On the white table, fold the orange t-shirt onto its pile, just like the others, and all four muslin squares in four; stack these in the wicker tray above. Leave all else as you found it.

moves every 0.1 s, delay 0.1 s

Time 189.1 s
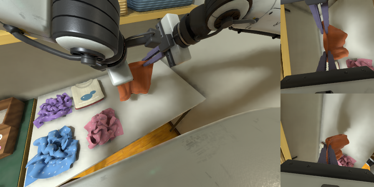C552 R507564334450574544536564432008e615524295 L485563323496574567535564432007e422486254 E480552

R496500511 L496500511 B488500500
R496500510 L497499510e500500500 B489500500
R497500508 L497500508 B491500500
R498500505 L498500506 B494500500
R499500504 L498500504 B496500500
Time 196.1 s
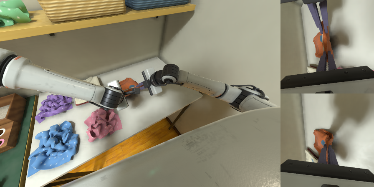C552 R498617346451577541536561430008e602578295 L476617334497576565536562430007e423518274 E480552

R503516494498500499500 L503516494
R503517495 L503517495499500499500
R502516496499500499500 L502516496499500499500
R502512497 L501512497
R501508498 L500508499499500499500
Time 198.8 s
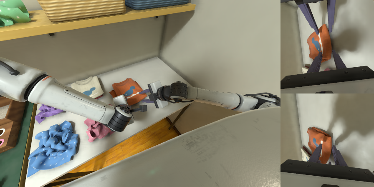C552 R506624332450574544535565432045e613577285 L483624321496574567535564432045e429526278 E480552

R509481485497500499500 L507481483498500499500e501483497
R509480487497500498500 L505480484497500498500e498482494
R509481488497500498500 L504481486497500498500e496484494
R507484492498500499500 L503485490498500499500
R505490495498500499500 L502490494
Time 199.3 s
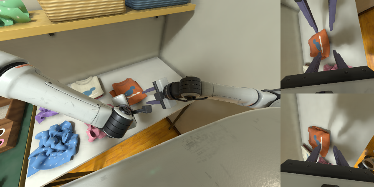C552 R510615325452577541537560429053e617570285 L486615312498577564537560429052e428517275 E480552

R502495498 L500495498499500500500
hold
L500500500
hold
R499501502499500500496 L500501502499500499496
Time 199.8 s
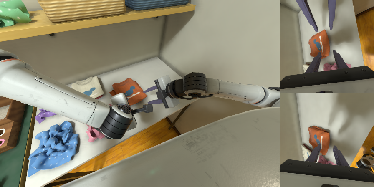C552 R512611323452579539537559428053e618568285 L487611310499578563537559428052e427515274 E480552

R497502507496500498500 L498502506496499498500
R494504513493499496500 L495504511493499496500
R492507517490499494500 L494507516489499494506
R491509518487499492500 L493509517487499493500
R491510516486499492500 L493510516486499492500
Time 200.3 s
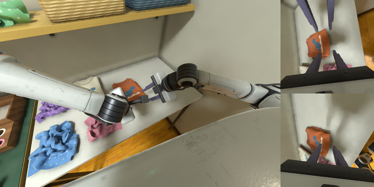C552 R510613328457585531541549423049e611571291 L485613315502584554541549423048e421516273 E480552

R493511514486499492500 L494511514486499492500
R495512511487498492500 L496512511486498492500
R496512508488498493500 L498512508487499492500
R497514505489499494500 L498513505490499493500
R498515504493500496500 L498515504493499496500
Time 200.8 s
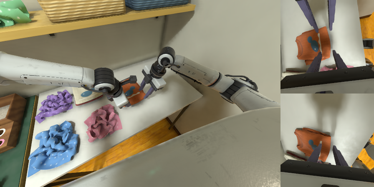C552 R506619335468595507548523415049e594574303 L483619321513594532548522415048e413522271 E480552

R499518503497500498500 L498518503497500498500
R499520503 L499519502e503510503
R499517502 L498518502
R500514501 L499514502
R500512501 L500511500
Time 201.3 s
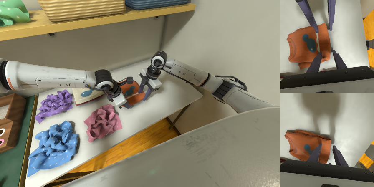C552 R505628336473596498550512414049e589577304 L482628323518595524549512414048e413529273 E480552

R500509500 L501509499
R500505500 L500506500
R500503500 L499504500
R500502500
hold
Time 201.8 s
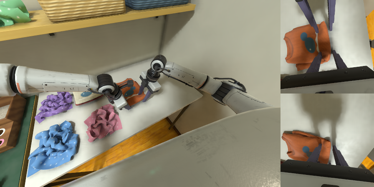C552 R505632337473596498550512414049e589578303 L482632324518595525549513414048e413531273 E480552

hold
R501501500500500500491 L500502500499500500492
hold
hold
hold
R500501500
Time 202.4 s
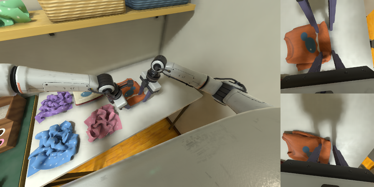C552 R505632337473596499550513414049e590578303 L482632324518595524549513414040e414531273 E480552

hold
R500501500499500499490 L500502499499500500490
R500501500499500499490 L500502499499500500490
R500502500
hold
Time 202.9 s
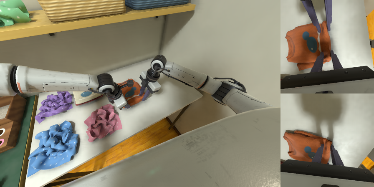C552 R505632337473596498550512414030e589578303 L482632324518595524549513414031e414531273 E480552

R500502500500500500492 L500502498499500500492
hold
hold
L500503499
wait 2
R500502499499500500504
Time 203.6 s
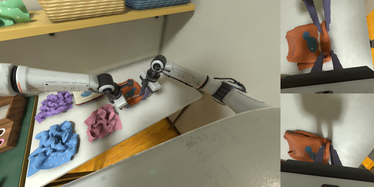C552 R505632337473596499550513414023e589578303 L482632324518595524549513414031e414531273 E480552

hold
hold
R500502500500500500490 L500503498500500500490
R500502500500500500490 L500503499500500500490
hold
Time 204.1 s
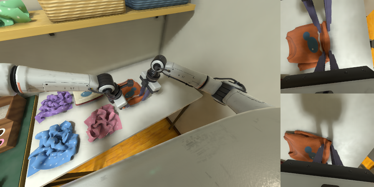C552 R505632337473596498550513414027e589578303 L482632324518595525549513414015e414531273 E480552

hold
hold
R500502500499500499497
L500503499499500500504
hold
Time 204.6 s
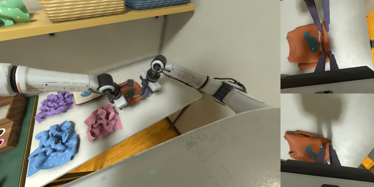C552 R505632337473596498550512414018e589578303 L482632324518595525549513414015e414531274 E480552

R500502501500500500500
hold
R500503500500500500492 L500503499499500500493
L499503499
hold
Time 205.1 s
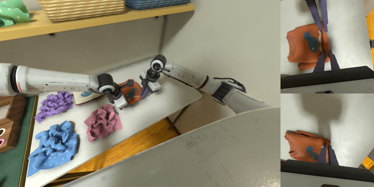C552 R505632337473596498550513414009e589578303 L482632324518595525549513414019e414531274 E480552

hold
hold
hold
R501503500499500500495 L500504499499499500495
R501503500499500500495
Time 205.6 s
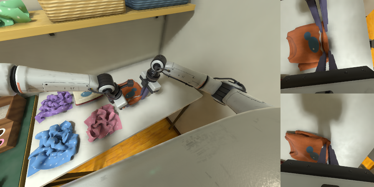C552 R505632337473596499550513414009e589578303 L482632324518595525549513414008e414531274 E480552

L499504499499500500500
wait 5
R500504500
hold
R500504500500500499500
hold
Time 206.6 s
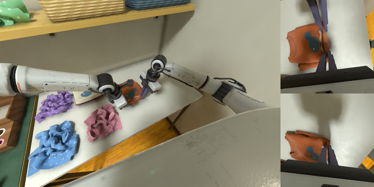C552 R505632337472596498550513414007e589578303 L482632324518595524549513414008e414531274 E480552

hold
R500501500501500500500 L499502499500500501500
R500497500502500501500 L499498500501500501500
R500491501503500502500 L499492501503500502500
R499484503505500503500 L498486502505500503500
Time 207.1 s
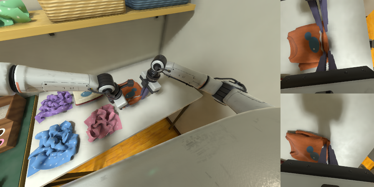C552 R505631337472596500550514414007e590578303 L482631324518595525549514414008e414530273 E480552

R497478505509500505500 L498479504509500505500
R496474507512501507500 L497474506512500507500
R496471508513501508500 L496470508513500508500e510473498
R495468509513500508500 L494468511514500508500
R494467511513500508500 L493468512513501508500
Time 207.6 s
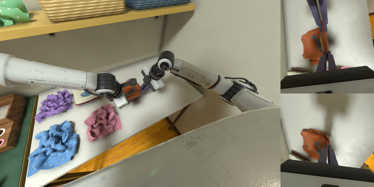C552 R504621339464592515547531417007e596575301 L481621326509591540547531417008e416519272 E480552

R493468512513500508500e512492497 L494468512513501508500
R492468513513501508500 L493468514513500508500
R492468515513501507500 L491468515513500508500
R491468516513500507500 L490468516513501507500
R490467517513500508500 L490468517512501507500e505483494
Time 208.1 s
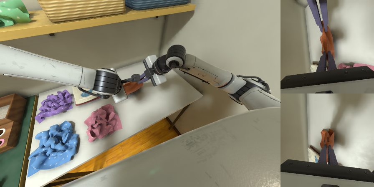C552 R500601347451578539539559430007e601572300 L476601334496577564539560430008e419509270 E480552

R490468516512501507500 L490468517512500507500e506483494
R491468516511501507500 L490467516512501507500
R490468515511501506500 L490468516511501506500
R490468514511501506500 L490468516510500506500
R490468514510501506500 L490468515510500506500
